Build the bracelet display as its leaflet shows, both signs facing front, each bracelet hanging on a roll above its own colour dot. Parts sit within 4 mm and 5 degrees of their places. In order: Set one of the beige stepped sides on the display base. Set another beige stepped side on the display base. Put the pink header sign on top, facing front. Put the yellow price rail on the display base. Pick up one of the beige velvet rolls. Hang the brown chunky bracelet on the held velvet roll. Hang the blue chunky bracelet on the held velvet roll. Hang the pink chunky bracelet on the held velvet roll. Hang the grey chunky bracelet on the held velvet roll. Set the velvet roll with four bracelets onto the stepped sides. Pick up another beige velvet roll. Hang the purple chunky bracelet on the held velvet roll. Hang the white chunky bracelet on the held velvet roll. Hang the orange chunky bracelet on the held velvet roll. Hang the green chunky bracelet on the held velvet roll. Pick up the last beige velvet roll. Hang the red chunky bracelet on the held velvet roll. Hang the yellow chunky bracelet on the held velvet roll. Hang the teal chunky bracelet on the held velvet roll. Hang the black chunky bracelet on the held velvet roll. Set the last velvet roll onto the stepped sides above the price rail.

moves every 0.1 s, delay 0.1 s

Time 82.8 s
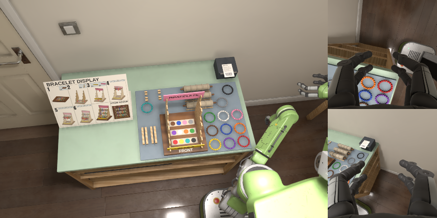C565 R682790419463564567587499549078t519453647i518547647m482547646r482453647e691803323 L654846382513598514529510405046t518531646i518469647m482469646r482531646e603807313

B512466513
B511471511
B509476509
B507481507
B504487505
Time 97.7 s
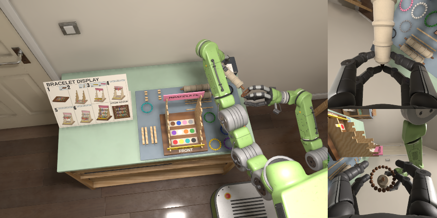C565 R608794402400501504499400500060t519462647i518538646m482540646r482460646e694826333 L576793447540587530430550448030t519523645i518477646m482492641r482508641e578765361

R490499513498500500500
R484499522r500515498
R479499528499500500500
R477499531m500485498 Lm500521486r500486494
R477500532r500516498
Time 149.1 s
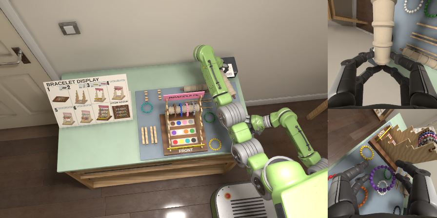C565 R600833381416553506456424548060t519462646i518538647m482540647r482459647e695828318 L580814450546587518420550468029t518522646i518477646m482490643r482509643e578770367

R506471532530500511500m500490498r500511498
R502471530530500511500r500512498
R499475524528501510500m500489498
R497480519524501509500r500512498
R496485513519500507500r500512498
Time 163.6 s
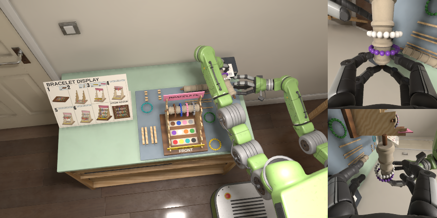C565 R603815427404527510473404500082t519451647i518550647m482549647r482451646e688819351 L580814450546587520419550469029t519522645i518477646m482490644r482509644e578772365

R530511482481499489500t500508500i500488500m500488500r500512500
R531518477475499486500t500499500i500498500m500499500r500501500
R529523474472498483500t500502500i500493500m500493500r500507500
R523527473471498482500t500497500i500504500m500504500r500495500
R516530472471498481500r500496500
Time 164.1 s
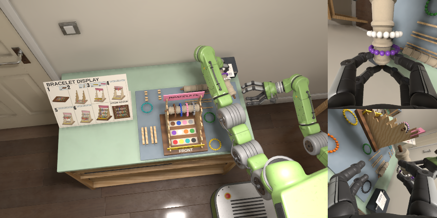C565 R616824417413548494453419534074t519453647i518544647m482543647r482457646e691818349 L580813450546587520419550469029t519522645i518477646m482490644r482509644e578772365

R508534469471497480500t500499500
R500535467471497480500
R493534465472497480500
R488532464474497481500
R488529466477498483500
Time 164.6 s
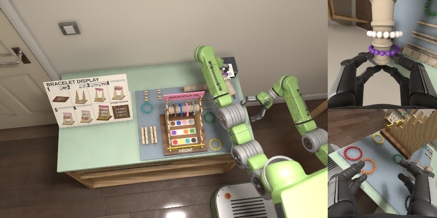C565 R617844397436564457429472564079t519452647i518547647m482547647r482453647e685811352 L580814450546587520419550469029t519522645i518477646m482490644r482509644e578772365

R490524471481498485500e484495507 Le499497502
R493516478486499489500
R496509485491499493500
R499505491496500496500
R500501496499500499500
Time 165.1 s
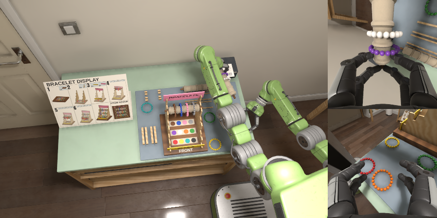C565 R613853387449563441425501566079t519452647i518547647m482547647r482453647e680809354 L580813450546587520419550469029t519522645i518477646m482490644r482509644e578771365

hold
hold
R501500499
R501506499
R501513499
R501517499
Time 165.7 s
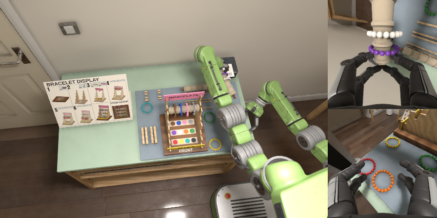C565 R613854387449563441425501566079t519452647i518547647m482547647r482453647e680810354 L580814450546587520419550469029t519522645i518477646m482490644r482509644e578772365

R501517499t500504500i500497500m500497500r500503500
R501514498t500506500i500495500m500495500r500505500
R501509499r500505500
R501504499t500505500i500495500m500495500r500505500
Rt500504500i500495500m500495500r500505500
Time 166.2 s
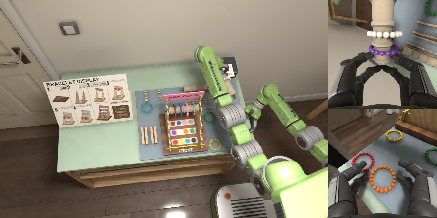C565 R613862387449562441425500566069t519458647i518543647m482542647r482457646e679812354 L580813450546587520419550469029t519522645i518477646m482490644r482509644e578772365

Rt500502500
Rt500511499i500483498m500481498r500519498
Rt500520496i500471493m500468493r500532493
Rt500521495i500471492m500466492r500533492
Rt500492501i500511502m500497500r500501500
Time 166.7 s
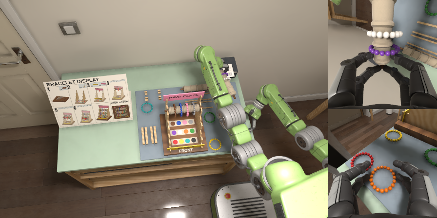C565 R613862387448563441425500566040t519470646i518527645m482540647r482461646e679812355 L580814450546587520419550469029t519522645i518477646m482490644r482509644e578772365

Ri500522505
hold
Rm500496500r500503501
R502500498m500495500r500504500
R502494498
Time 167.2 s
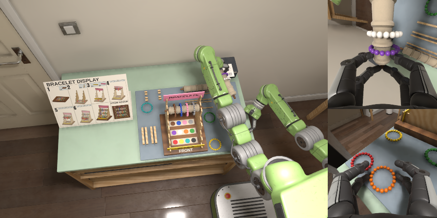C565 R613862387448563441425500566058t519462647i518537647m482541647r482459647e679812354 L580813450546587520419550469029t519522645i518477646m482490644r482509644e578772365

R501485498501500501500m500494500r500505500
R499473497505501503500
R498466496511501506500m500493500r500506500
R497466495520502510500r500507500
R495469496526502514500m500493499
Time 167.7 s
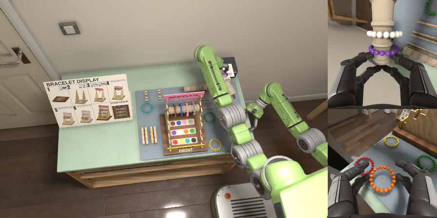C565 R612852386445565447426491566059t519462647i518538647m482540647r482459647e681812350 L580814450546587520419550469029t519522645i518477646m482490644r482509644e578771365

R495471496529502516500m500492499r500508499
R497472499530503517500
R498472501530503517500m500492499r500509499
R499472504530503517500
R498471508530504517500m500491499r500510499
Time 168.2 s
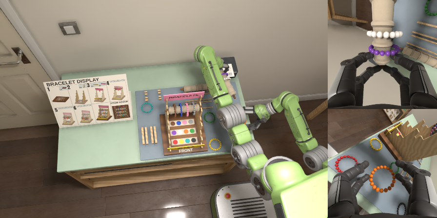C565 R609837387425565486439440551059t519462647i518538647m482540647r482459647e690823331 L580813450546587520419550469029t519522645i518477646m482490644r482509644e578771365

R497470512530504517500
R493470515529504516500r500511499
R488473516527504515500m500490499
R484478514524504514500r500512498
R484483510520504512500
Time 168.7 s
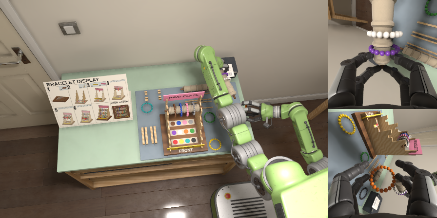C565 R604819395409535523466406508059t519462647i518538647m482540647r482459647e695831320 L580813450546587520419550469029t519522645i518477646m482490644r482509644e578771365

R488489506514503508500m500489498r500512498
R493493503509501505500r500513498
R497497501m500488498
hold
Rr500513498
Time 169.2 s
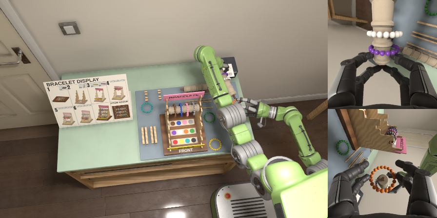C565 R599815399407521531476403491059t519462647i518538647m482540646r482460646e695832319 L580813450546587520419550469029t519522645i518477646m482490644r482509644e578771365

R501499499m500487498
R500499500r500514498 Lm500525486r500478489
R496500507m500486498
R492501516
R489500526m500485498r500515498
R487500533
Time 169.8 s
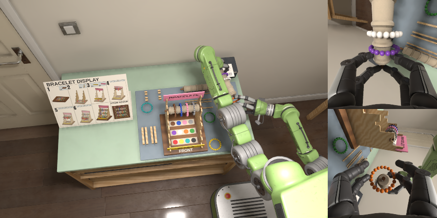C565 R597815404407520530476403492059t519462647i518538647m482540646r482460646e693832322 L580813450546587520419550469029t519522645i518477646m482490644r482509644e578771365

R487500534
R489500530m500484498
R493501523r500516498
R495502516t500497500i500504500m500487499r500513499
R498503508t500491500i500509500m500493500r500506500
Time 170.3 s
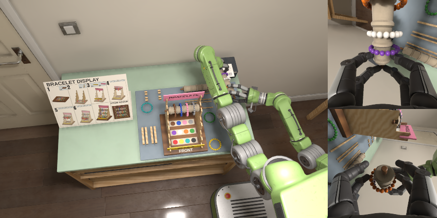C565 R590816420407520530476403492059t519462647i518538647m482540646r482460646e686827336 L580814450546587520419550469029t519522645i518477646m482490644r482509644e578772365

R500504503t500486500i500514500m500500501r500499501
Rt500488500i500512500m500503501r500496501
Rm500505501r500494501
R501500499m500506501r500492500
Rm500507500r500491499
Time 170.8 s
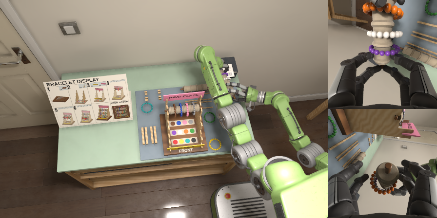C565 R590818421407520530476403492088t519448647i518552647m482544648r482456648e685827338 L580814450546587520419550469029t519522645i518477646m482490644r482509644e578772365

Rm500507499r500493499
Rr500495499
hold
R502499498m500502499
R504498498
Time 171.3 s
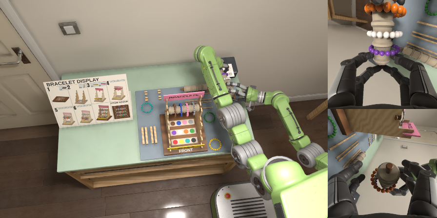C565 R590818421407521531476403492089t519447647i518553647m482552647r482447647e685827338 L580814450546587520419550469029t519522645i518477646m482490644r482509644e578772365

R509497497m500501500
R515496494
R523494492
R529493490t500503500i500498500m500497500r500503500
R528495490497501501500t500505500i500495500m500495500r500505500
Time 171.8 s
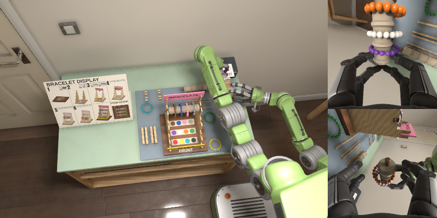C565 R597816419407521531476403492089t519447647i518553647m482553647r482447646e688828335 L580814450546587520419550469029t519522645i518477646m482490644r482509644e578772365

R525500491493502502500r500505500
R523509490485506504500t500502500i500496500m500496500r500505500
R522518488476510505500t500511499i500483499m500483499r500518499
R517525486470512506500t500501500i500499500m500499500r500501500
R509529484469512507500t500506500i500489500m500489500r500510500
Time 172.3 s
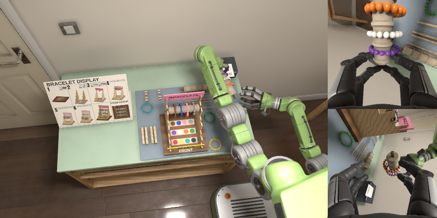C565 R610822413410525535484405527066t519458646i518540646m482540646r482461646e696831323 L580814450546587520419550469029t519522645i518477646m482490644r482509644e578771365

R497532484469512508500t500495500i500508500m500507500r500492500
R487531485469512508500i500506500
R476530487468511507500r500492500
R468528489468511507500
R461525492469511507500
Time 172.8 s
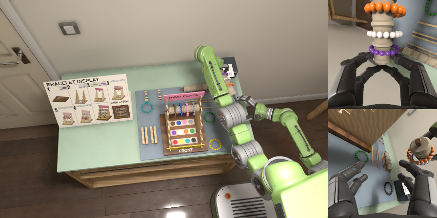C565 R604838407413534537504431572077t519453646i518547647m482546646r482454646e697832317 L580813450546587520419550469029t519522645i518477646m482490644r482509644e578771365

R456522494469511506500
R453518497470510506500
R454516499471510506500
R460513499474508506500
R468509499479506504500
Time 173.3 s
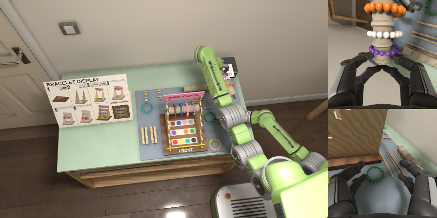C565 R580849405416543532526481595078t519453646i518547647m482547646r482453647e686828326 L580814450546587520419550469029t519522645i518477646m482490644r482509644e578772365

R479505500486504503500
R488502500492503502500
R495501499496502501500
hold
hold
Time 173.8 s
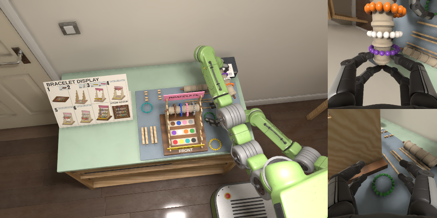C565 R571852405416545529533501595078t519453646i518547647m482547646r482453647e678824331 L580813450546587520419550469029t519522645i518477646m482490644r482509644e579772365

hold
R501506500
R500513500499500500500
R500517500
R501516500t500504500i500498500m500497500r500503500
R502514499t500506500i500495500m500495500r500505500
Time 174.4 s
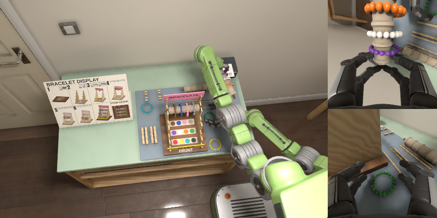C565 R571858405416546528532501595078t519453646i518547647m482547646r482453647e678825332 L580814450546587520419550469029t519522645i518477646m482490644r482509644e579772365

R501510498m500495500r500505500
Rt500505500i500495500m500495500r500505500
R501501499t500504500i500495500m500495500r500505500
Rt500501500i500498500m500498500r500502500
Rt500507500i500489499m500488499r500511499
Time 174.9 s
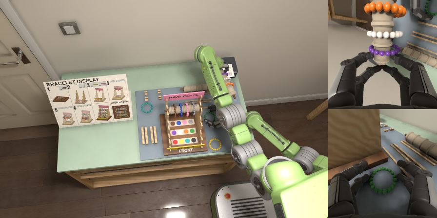C565 R571861405416545529533501595065t519460646i518541647m482543646r482459647e678826332 L580813450546587520419550469029t519522645i518477646m482490644r482509644e579772365

Rt500514498i500479496m500477497r500522496
Rt500518496i500474494m500470494r500528494
Rt500495501i500506501m500495501r500501501
Rm500494501r500500501
hold
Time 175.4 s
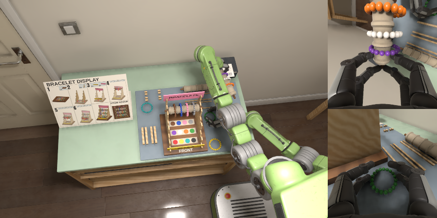C565 R571861406416545529533501594030t519474644i518521643m482542646r482462646e678826332 L580814450546587520419550469029t519522645i518477646m482490644r482509644e578772365

Rm500493500
R500500499m500492500
R500494499m500491500r500503500
R501486498m500490499r500504499
R502479498501499500500r500505499
